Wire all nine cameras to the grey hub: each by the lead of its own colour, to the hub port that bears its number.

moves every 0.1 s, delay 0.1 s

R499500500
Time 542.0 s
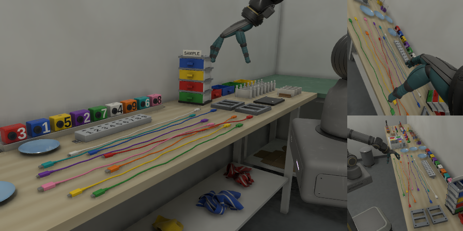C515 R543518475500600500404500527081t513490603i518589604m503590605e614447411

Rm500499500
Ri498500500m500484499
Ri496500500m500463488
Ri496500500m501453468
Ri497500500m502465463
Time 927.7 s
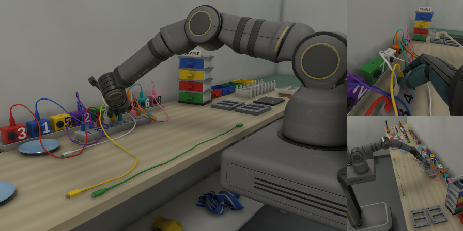C515 R450568504451575544563496577003t514528604i513551606m506538553e522497436

R506504495
R503505497501498498500
R498505502
R494505505501499499500
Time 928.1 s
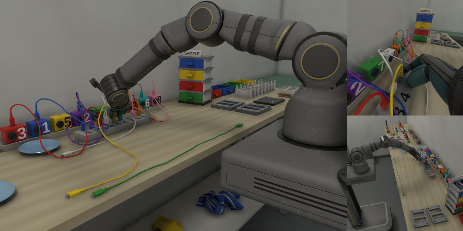C515 R452568502450575544561494579003t514528604i513551606m506538553e522495435

R494505505
R496505503500499499500
R502506499500499499500
R505506496500499499500t499522491
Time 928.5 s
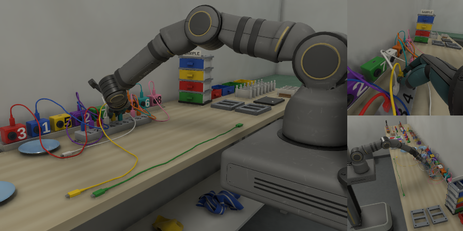C515 R450568503451575544561493579003t515529604i513551606m506538553e522497435

R506506495500499499500
R504507497500499499500
R499507501500499499500
R494507505501499499500
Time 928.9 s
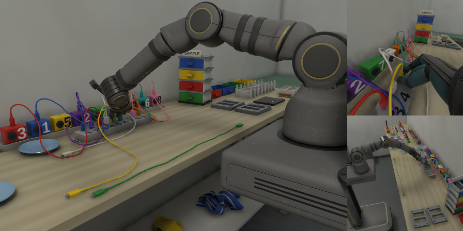C515 R452568502451575544560492580003t515529604i513551606m506538553e522495435

hold
R497508503500499498500
R501508499
R503508498
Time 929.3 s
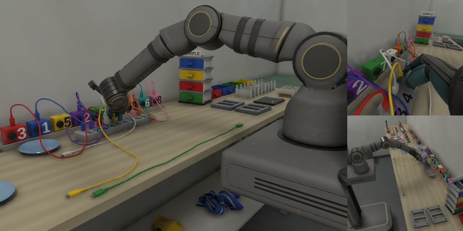C515 R450569503451574545559491580003t515529604i513551606m506538553e521497435

hold
R501508500t498522491
hold
hold
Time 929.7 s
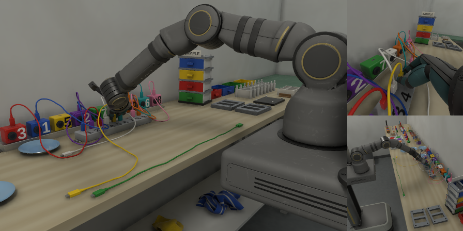C515 R451569503451575545559490580003t515529604i513551606m506538553e522496435

hold
R501506500500500499500
R502506499
R503506499t497522490i505475488
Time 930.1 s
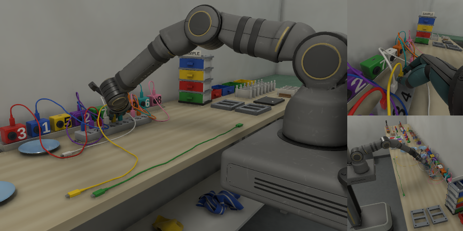C515 R451569503451575545559490580003t514528604i513551606m506538553e521497435

R502506499
R499506502
R496506504
R496506504500499499500
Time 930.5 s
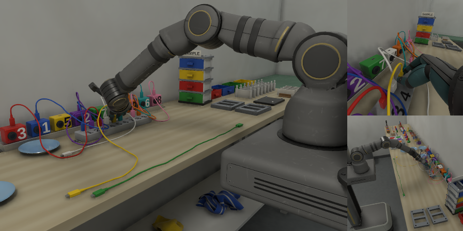C515 R451569503451575545559489580003t514528604i513551605m506538553e521496435

hold
R501507501
R504507499
R504507498
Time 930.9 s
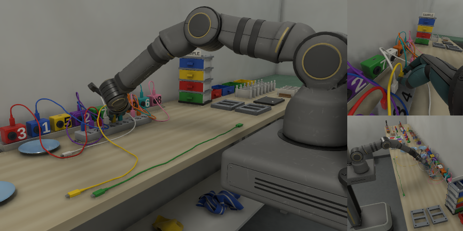C515 R451569503451575546558489581003t513528604i513550605m506538553e521498435

R502507499
R500507501
R498507502
R499507502
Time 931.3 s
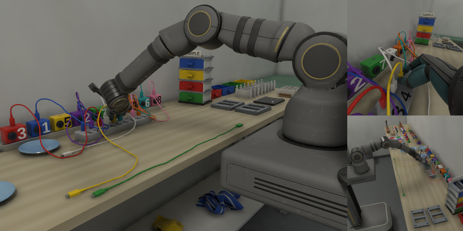C515 R451570503451574546558489581003t514528604i513550605m506538553e521497435

R500507501
hold
hold
Rt496522491
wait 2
R500504500t497511496i502487495
R500500500500500500500t501500500i500500501
R500499500t500499500i500501500
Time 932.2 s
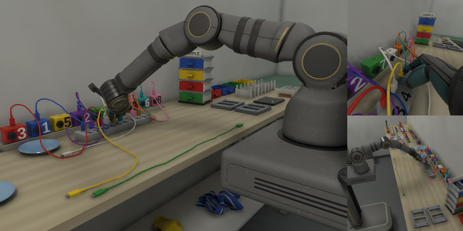C515 R451570503451575545558489581004t514528604i513551606m506538553e521497435

R501498500t500499500i500501500
R504493497500499499500t500498500i500501499
R509486493500498497500t500497500i500502500
R518474486501495493500t500496500i500503499
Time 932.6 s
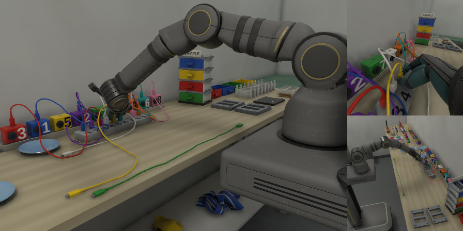C515 R452569502452575545558488581008t514526604i513554606m506538553e521496435

R527463479502491487500t500499500
R538456476503487480500t499499500m500500503
R547453476504483475500i500501500m500498506
R558458483505481470500m500498505
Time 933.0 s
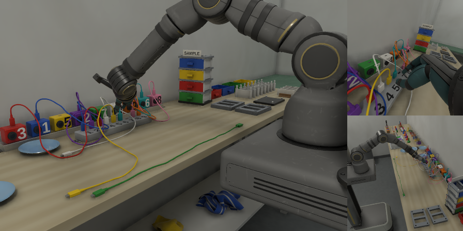C515 R460558496458580543547479586011t514523604i513556605m506538555e526482432

R566466490505479468500m500500502
R572476498505479467500m500500502
R576484505505479466500
R578490509505480466500
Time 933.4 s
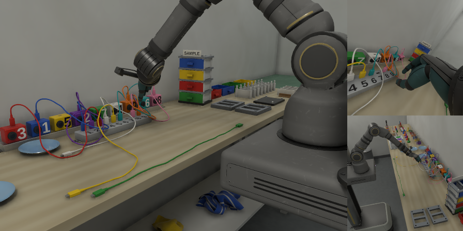C515 R480548493476588540518463591011t514523604i513556605m506536559e538464427

R579495512504480465500m500500502
R579500513504480465500
R578504513503480465500m500500502
R577509513503480465500
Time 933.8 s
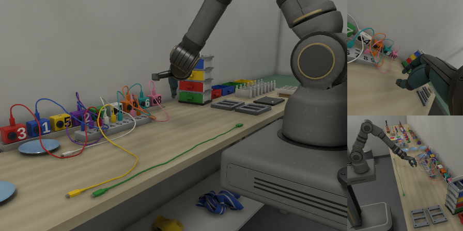C515 R505546497500590543483458589011t514523604i513556605m506536561e550455423

R576514513503481465500
R576518512502481464500
R575522512502480464500
R574525512502480464500
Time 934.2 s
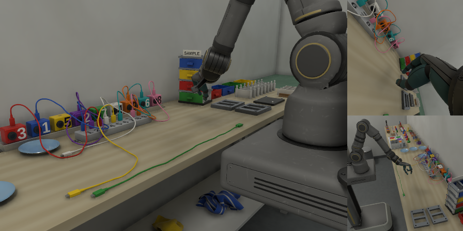C515 R529550501524584548451468581010t514523604i513556605m506536562e557452422

R572529512501480465500
R565533510501482468500
R555536509500485473500
R540537506500489481500
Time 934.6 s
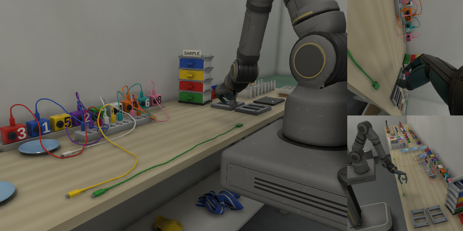C515 R551559505542571557427489567010t514523604i513556605m506536562e559454429

R526535504500493488500
R514528502500496493500
R506520501
hold
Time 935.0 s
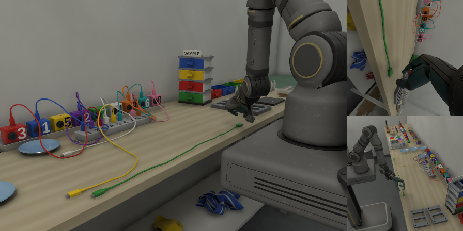C515 R560569506547565560421500561010t514523604i513556605m506536562e557461438

R500505501
hold
hold
hold
R500500500
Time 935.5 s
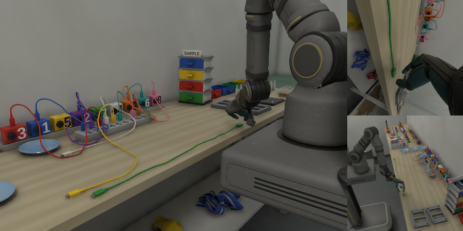C515 R560571506547564561421500561010t514523604i513556605m506536562e556463441

hold
R500501501t499498500i500501500
R499504503
R497508507
R496513510
R496516511
R497516510
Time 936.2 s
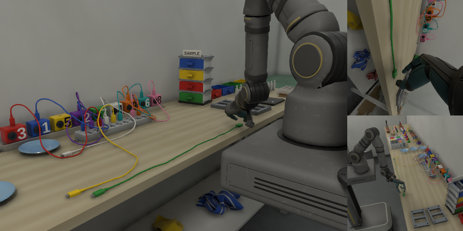C515 R559573508547564560421500561013t513521604i513557605m506536562e555465442

R498515507
R499512504
hold
hold
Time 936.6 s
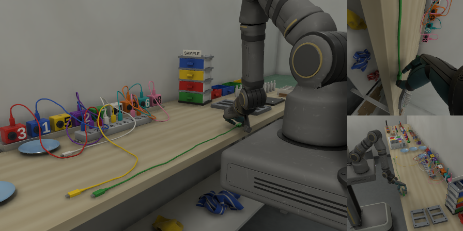C515 R559578510547564560421500561013t513521604i513557605m506536562e553470446

R500502500
Rt500502500i500498500
Rt501506499i501494499m500500499
Rt502510498i502490498m500500497
Rt502510498i502490497
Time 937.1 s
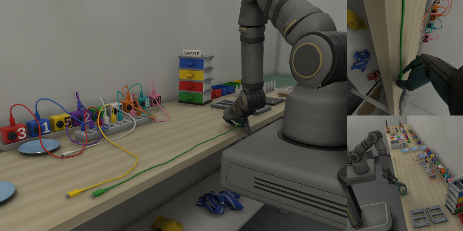C515 R558578511547564561421500561009t512524604i513556605m506536561e553471447

R501501500i501492498m500500497
Ri501492498m500500497
R501501501t501506499
Rm500500497
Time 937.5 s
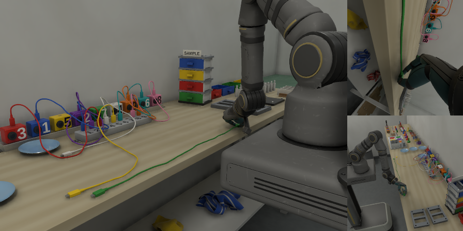C515 R558578511547564561421500561004t513528603i513552604m506536558e553471447

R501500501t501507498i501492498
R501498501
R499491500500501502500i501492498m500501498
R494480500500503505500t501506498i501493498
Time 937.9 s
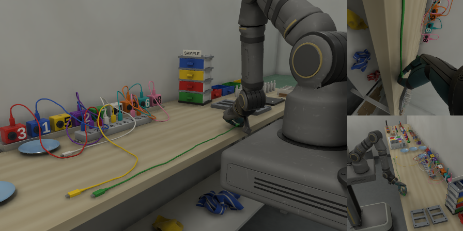C515 R559578511547564561421500561004t513528603i513552605m506536555e553470447

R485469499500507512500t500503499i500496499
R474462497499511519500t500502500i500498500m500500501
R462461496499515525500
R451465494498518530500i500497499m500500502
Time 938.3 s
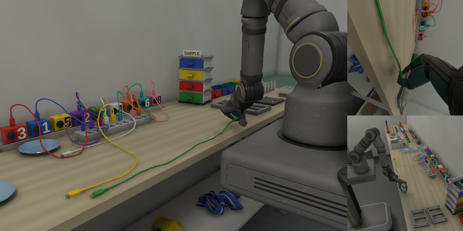C515 R555571510544569558425493565005t513527604i513552605m506537554e555464442

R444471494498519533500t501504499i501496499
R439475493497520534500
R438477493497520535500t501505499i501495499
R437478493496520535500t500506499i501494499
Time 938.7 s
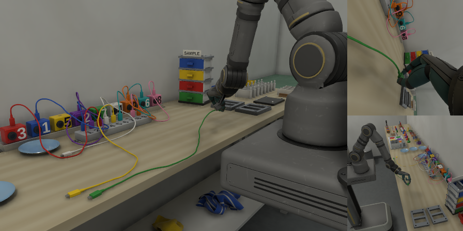C515 R539561508529582549445473579005t513527604i513553605m506537555e555458434

R437479493496520535500t500507498i501493498m500500499
R437480493495520534500t500508498i501492498m500501498e492500494
R437480493495521534500t501509497i501491497
R438481493495521534500i501490497
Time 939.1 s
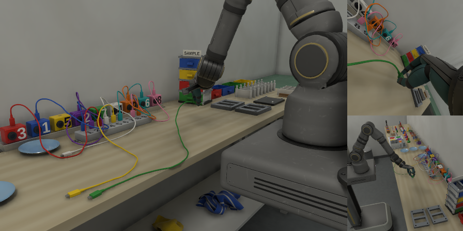C515 R519555506507591541476461589004t513528604i513552605m506537554e552457430

R437481493494522534500t501510497m500500499
R437483493494522533500
R437486495493522533500
R437492498493522532500
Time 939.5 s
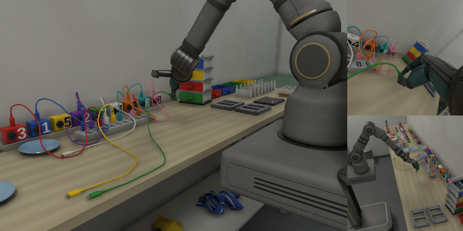C515 R499549504483591537511464593004t513528604i513552605m506538553e549459429

R439502503493522532500
R443514509493523531500
R449525515494522529500
R455534520495520526500
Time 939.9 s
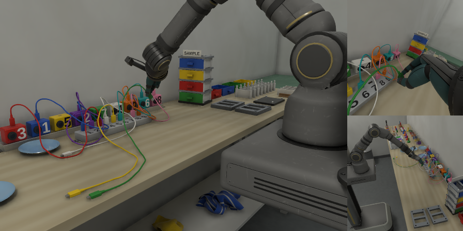C515 R479548504462584537542480588004t512528604i513552605m506538553e541466433

R463537521496515521500
R471535520498510515500
R480528517499506509500
R487520513
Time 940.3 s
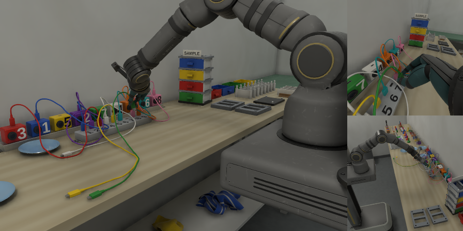C515 R466559510449576541561497579004t512528604i513552605m506538553e532480439

R492513508t501508498i501491498
Rt501505499i501495499
Rt501504499i501496499m500500501
Ri501494498m500499502
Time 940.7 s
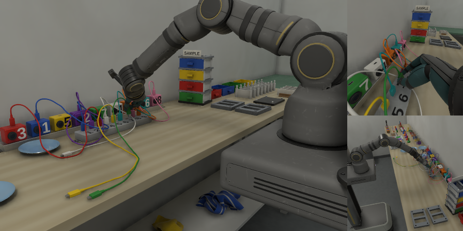C515 R462564513448574543563500577005t512528604i513552606m506538553e529488441

hold
Rm500500502
hold
R500499501501501501500
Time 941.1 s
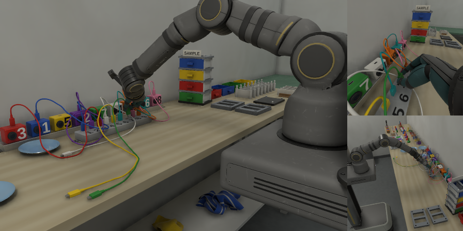C515 R462564513448574543563500578005t513527604i513551605m506537555e529488441

R500499501503501504500
R499499501504502506500
R498499501506502508500
R498499501506503509500i501495499m499499501
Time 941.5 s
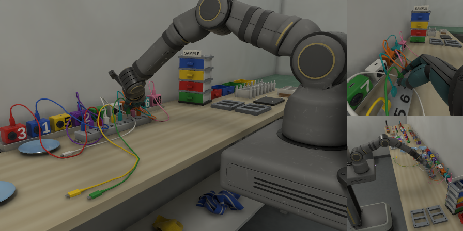C515 R462564513446570545564500577005t513527604i513551605m506537556e529488440

R498500502507503509500
R498499502507503509500
R498499501507503509500
R499501501506503508500
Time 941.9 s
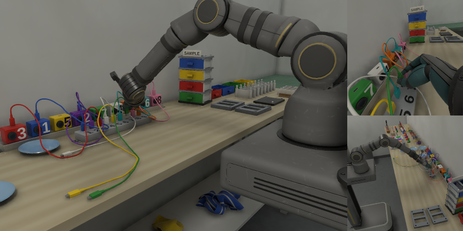C515 R461564514441562552566501575005t513527604i513552606m505536556e527489439

R500506501
R500509501
R500509501
R501506501
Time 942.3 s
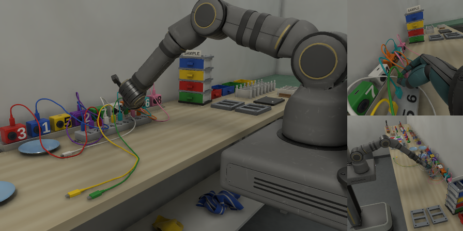C515 R460565514439556556568502573005t513527604i513552606m505536556e526491438

hold
R502502502
R502500502
hold
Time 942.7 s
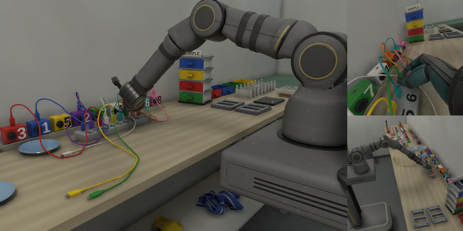C515 R460566515439556556568502573005t513527604i514552606m505536556e525492439

R500499500
hold
R499500499
hold
R500501499
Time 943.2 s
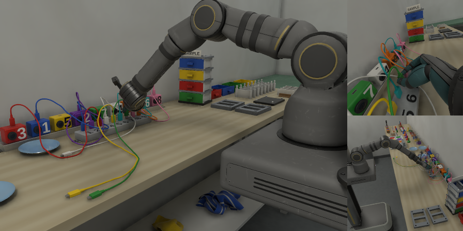C515 R460566515439556556568502573005t513527604i514552606m505536556e525492439

R500502500
R500504500
R500503500499500499500
R500502500496500497500
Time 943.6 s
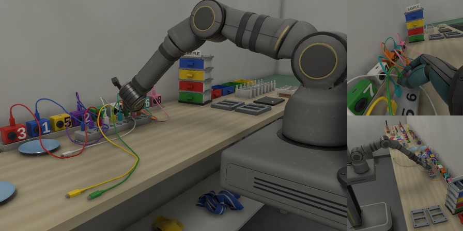C515 R460567515439556556568502573005t513527604i514552606m505536556e525493439

R500501500494499494500
R500500501493499493500t500506499i500494498
R500500500493499492500t500507499i500493498m500501499
R500500500493500492500t500508498i501492498
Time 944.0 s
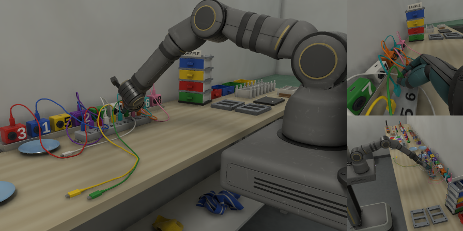C515 R460567514441561553568502573004t513527604i514551605m505536556e526493439

R501500500493500492500t500509497i501491497m500501498
R501501500492500492500t500510497i501490497m500500498
R501501500492500492500t500510497
R500501501492500492500m500500498
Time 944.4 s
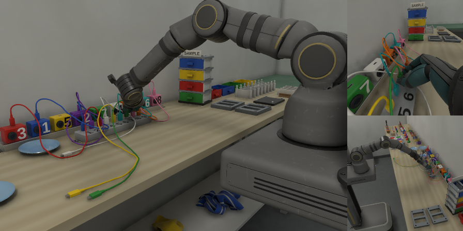C515 R461567514446569548568501573005t513527604i513551605m505538554e527493440

R500501501494500494500
R499501501496500496500
hold
hold
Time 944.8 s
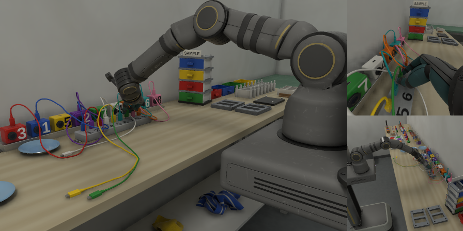C515 R461567514451576544568502573004t513527604i513551605m505538553e527494442

hold
hold
R499502502500498499500t500513496i502488496m500500501
R498502503500497499500t501520492i503481492
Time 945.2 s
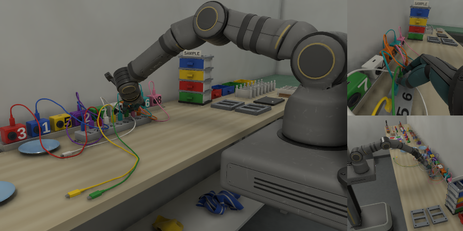C515 R461567514452576543568501573004t513527604i513551605m505537552e527494442

R498503503500497499500t502524490i504477489
R499503501501497499500
R502503498501497499500
R506503495501497499500m500500499
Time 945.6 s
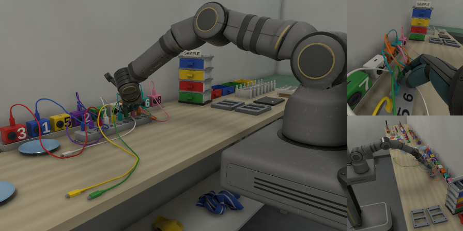C515 R460568515451576542566500575003t514528604i515550605m505537553e527495442

R506504496501497498500
R504504498
R498504502501498498500
R494504505
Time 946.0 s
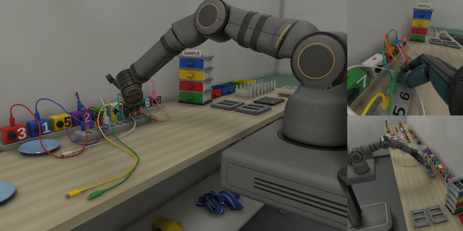C515 R461568514451576542564498577003t514528604i515550605m505537552e528492441

R494504506
R496505504500499499500
R502505499501499499500
R506506496
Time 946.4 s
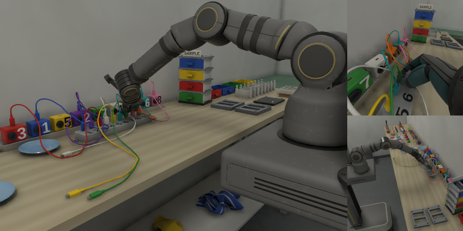C515 R460568515451576542563497578003t515528604i515550605m505537552e527494442

R507506495501499499500
R504506497500499499500
R499506502500499499500
R495506505500499499500
